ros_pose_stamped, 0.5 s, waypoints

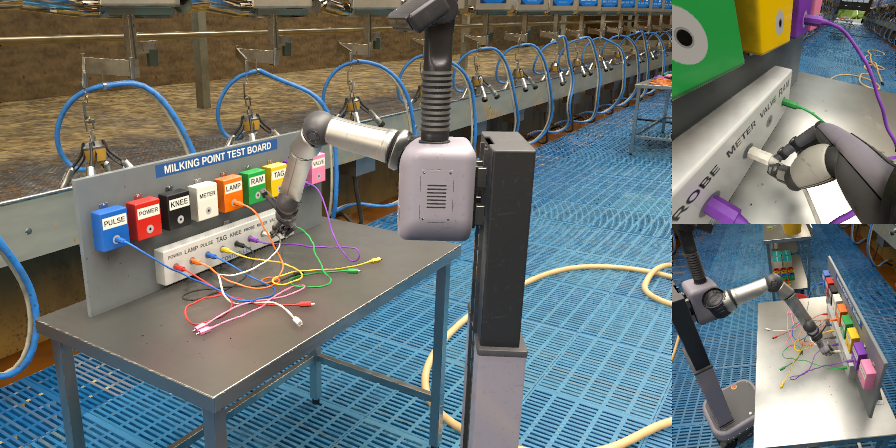R 517 -494 871, 63 -17 -76, -49 -85 -21, 0, tips 13 31 104, 15 43 105, 5 37 54, -8 35 48. Base. Camera 121 1473 1530, 10 -95 -30, -100 -10 0
pose: {position: {x: 0.5168, y: -0.4936, z: 0.8710}, orientation: {x: -0.896, y: 0.276, z: -0.347, w: 0.009}}
gripper: {position: 0.0000}
thumb: {thumb_x: 0.0127, thumb_y: 0.0315, thumb_z: 0.1037}
index: {index_x: 0.0154, index_y: 0.0429, index_z: 0.1048}
middle: {middle_x: 0.0053, middle_y: 0.0374, middle_z: 0.0536}
ring: {ring_x: -0.0081, ring_y: 0.0354, ring_z: 0.0480}
base: {forward: 0.0000, left: 0.0000, turn_left: 0.000}

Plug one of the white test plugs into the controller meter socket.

pose: {position: {x: 0.5180, y: -0.4941, z: 0.8717}, orientation: {x: -0.894, y: 0.275, z: -0.352, w: 0.008}}
gripper: {position: 0.0106}
thumb: {thumb_x: 0.0125, thumb_y: 0.0234, thumb_z: 0.1045}
index: {index_x: 0.0121, index_y: 0.0558, index_z: 0.1056}
middle: {middle_x: 0.0053, middle_y: 0.0365, middle_z: 0.0621}
ring: {ring_x: -0.0081, ring_y: 0.0338, ring_z: 0.0552}
base: {forward: 0.0000, left: 0.0001, turn_left: 0.000}
